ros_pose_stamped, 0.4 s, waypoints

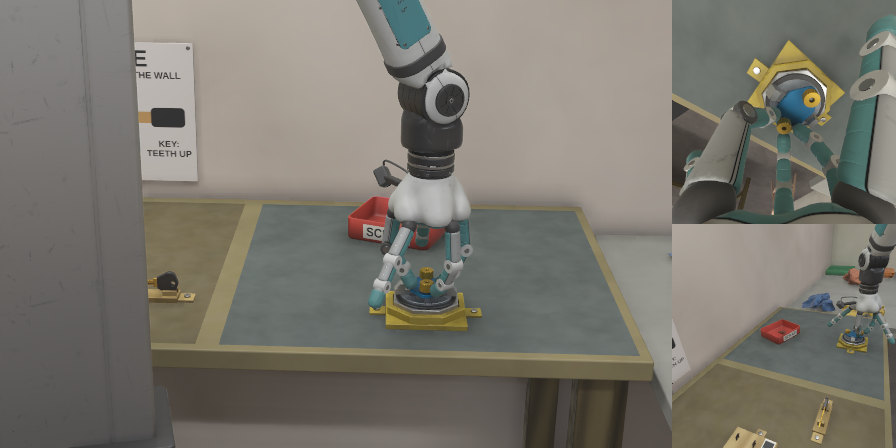R 194 -505 58, 0 0 -100, -52 -86 0, 24, tips 0 -20 147, 111 -36 131, 12 16 147, -12 16 147, -111 -36 130. Camera -1098 -96 647, 91 -20 -35, -21 -98 1
pose: {position: {x: 0.1943, y: -0.5050, z: 0.0582}, orientation: {x: 0.963, y: -0.269, z: -0.002, w: 0.001}}
gripper: {position: 0.0243}
thumb: {thumb_x: 0.0000, thumb_y: -0.0201, thumb_z: 0.1468}
index: {index_x: 0.1105, index_y: -0.0358, index_z: 0.1314}
middle: {middle_x: 0.0119, middle_y: 0.0161, middle_z: 0.1465}
ring: {ring_x: -0.0122, ring_y: 0.0163, ring_z: 0.1466}
little: {little_x: -0.1113, little_y: -0.0359, little_z: 0.1304}

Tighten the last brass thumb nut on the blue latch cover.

pose: {position: {x: 0.1935, y: -0.5051, z: 0.0584}, orientation: {x: 0.989, y: 0.149, z: -0.001, w: 0.001}}
gripper: {position: 0.0245}
index: {index_x: 0.1124, index_y: -0.0362, index_z: 0.1297}
middle: {middle_x: 0.0128, middle_y: 0.0170, middle_z: 0.1466}
ring: {ring_x: -0.0122, ring_y: 0.0165, ring_z: 0.1465}
little: {little_x: -0.1121, little_y: -0.0369, little_z: 0.1295}
